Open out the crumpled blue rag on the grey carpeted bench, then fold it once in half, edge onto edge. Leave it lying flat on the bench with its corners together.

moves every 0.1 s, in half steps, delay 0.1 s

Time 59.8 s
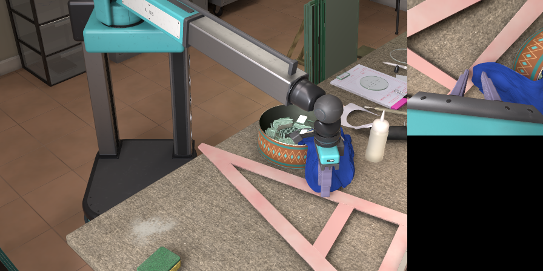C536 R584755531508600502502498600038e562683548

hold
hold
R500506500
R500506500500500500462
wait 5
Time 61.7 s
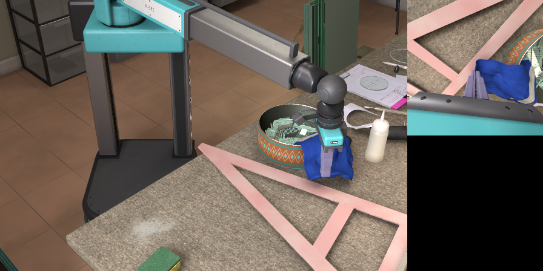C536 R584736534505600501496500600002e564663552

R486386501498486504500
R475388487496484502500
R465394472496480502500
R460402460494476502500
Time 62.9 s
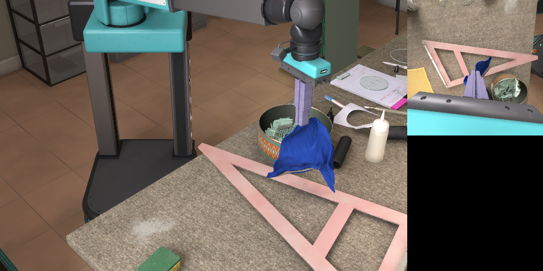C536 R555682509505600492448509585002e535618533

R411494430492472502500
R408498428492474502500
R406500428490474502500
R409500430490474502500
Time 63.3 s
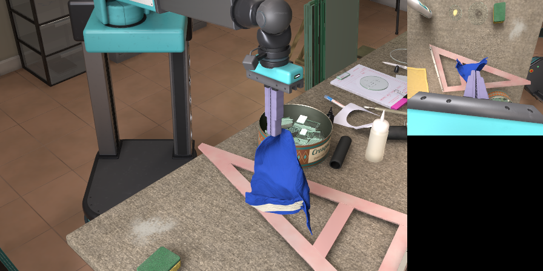C536 R536681494506599488432513572002e518617523

R411500432490474502500
R415500434492474502500
R429500445494480500500
R450500462494486500500
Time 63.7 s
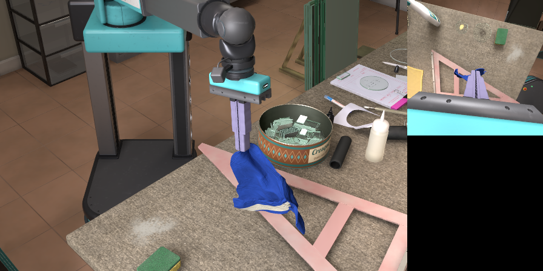C536 R518681480507598483420516557002e502618514

R473500479
hold
hold
hold
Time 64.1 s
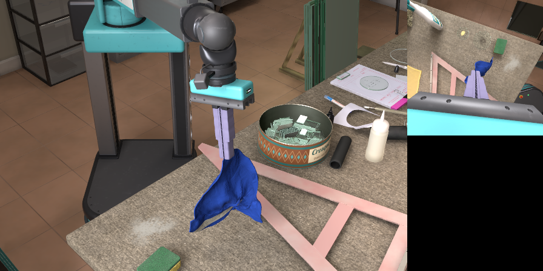C536 R513681476508598481417517554002e498618512

R500498500500498500500
hold
R500500500
hold
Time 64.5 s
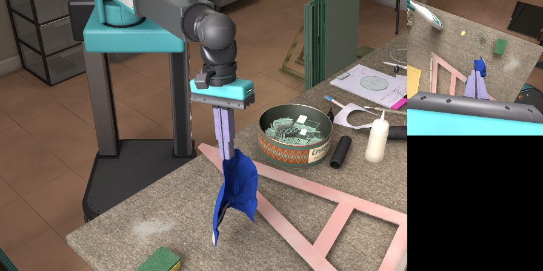C536 R513681476508598481417517553002e498618512

hold
hold
hold
hold
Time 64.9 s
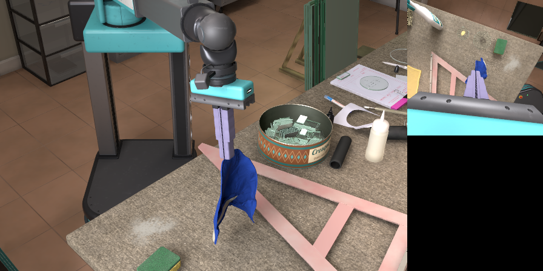C536 R513681476508598481417517553002e498618512

hold
hold
hold
hold
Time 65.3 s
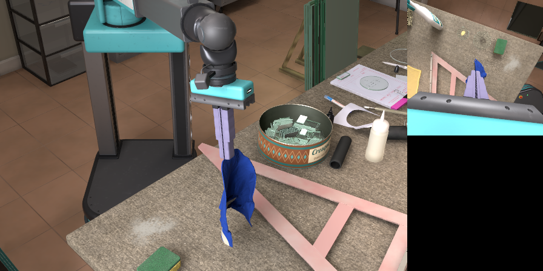C536 R513681476508598481417517553002e498618512

hold
hold
hold
hold
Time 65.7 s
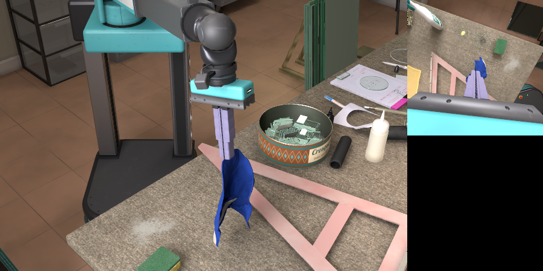C536 R513681476508598481417517553002e498618512

hold
hold
hold
R496524508506500502500
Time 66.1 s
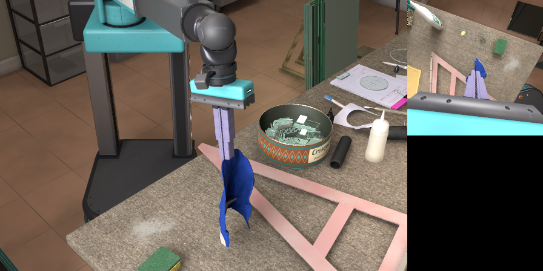C536 R513681476508598481417517553002e498618512

R491552516510502504500
R483578529514504505500
R476588539516504507500
R469590554516506505500
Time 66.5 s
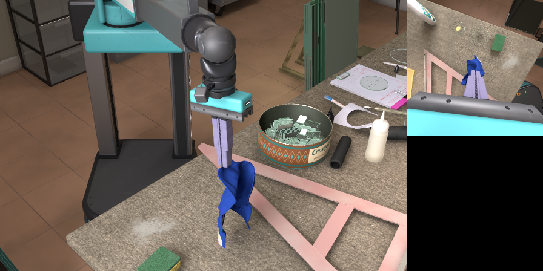C536 R511693481505599489418510556002e498630512

R465584562512508505500
R461580566510510504500
R463578568508512504500
R463576566506512502500
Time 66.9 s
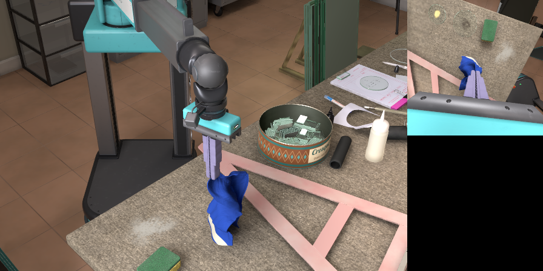C536 R503711494502600497421503561002e492645520

R465574564504514502500
R465570564504514502500
R465570562502514500500
R465568562502516500500
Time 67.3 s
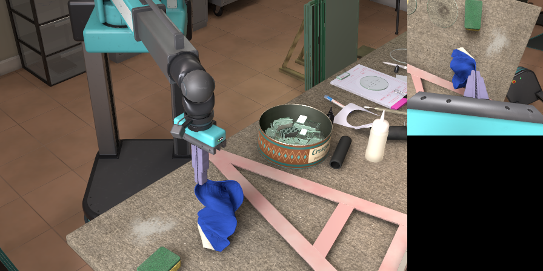C536 R496726507500600500427501569002e486659532

R465566560500516500500
R467564558500516500500
R469560556500516500500
R469554556502516502500
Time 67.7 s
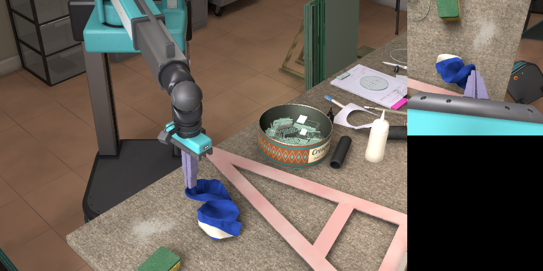C536 R489740520501600500436501577002e479670545

R471550553500516502500
R472548549500516500500
R472544547500516500500
R476538543502516500500
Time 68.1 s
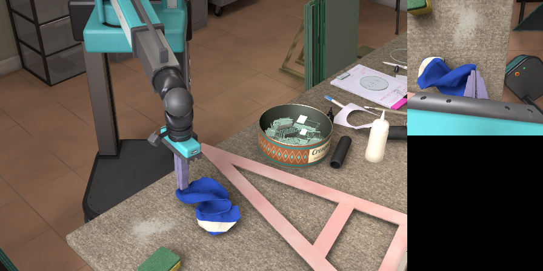C536 R483751530500600499445501584002e474679556

R480530535500512500522
R489518521500506500500
hold
hold
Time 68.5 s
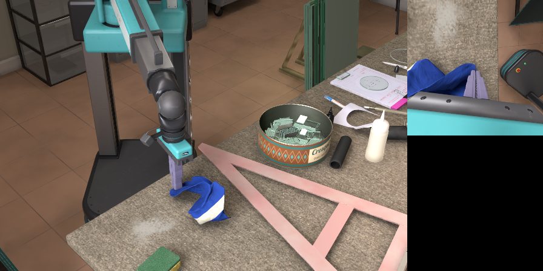C536 R479756537501600499451501587015e471682561

hold
hold
hold
hold
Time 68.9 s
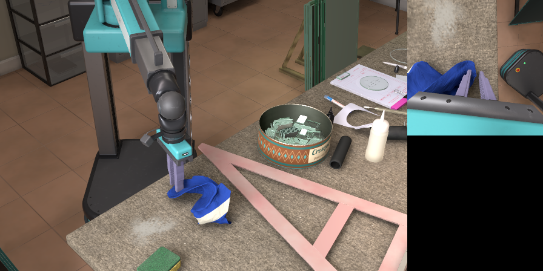C536 R479756537500600500451501587024e471682560

hold
hold
hold
hold
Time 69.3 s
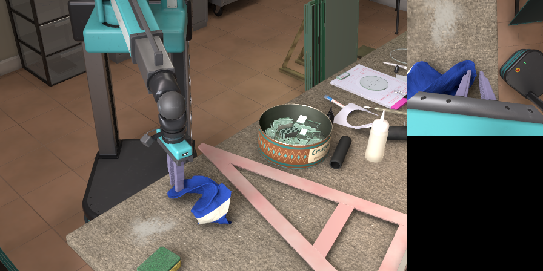C536 R479756536500600500451501587024e471682560

hold
hold
R500472500500512500500
R502444496500520500500
R509430484500498500500
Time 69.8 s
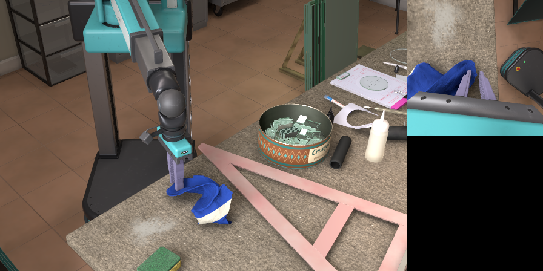C536 R480751536500600499457501590024e471678560

R517436469500466500500
R522450459500442500500
R524464457500432500500
R526472457500430500500
